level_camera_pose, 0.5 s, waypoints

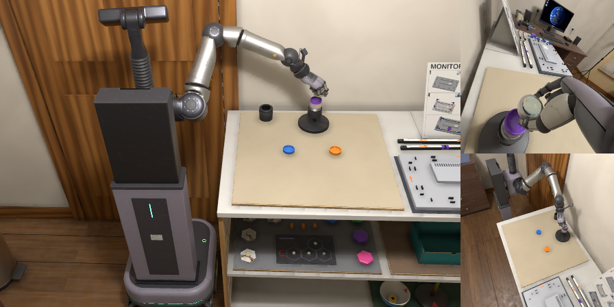R 320 993 1537, 25 92 29, 76 -1 -65, 26, tips 13 12 105, 13 64 105, 5 37 53, -9 36 47. Base. Camera 1174, -2 64 76, 100 3 0
R580748634525592529576499435026t500500500i500500500m500500500r500500500 B500500500

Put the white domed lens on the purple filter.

R578752638524592530578500437010t502523495i502478495m500500501
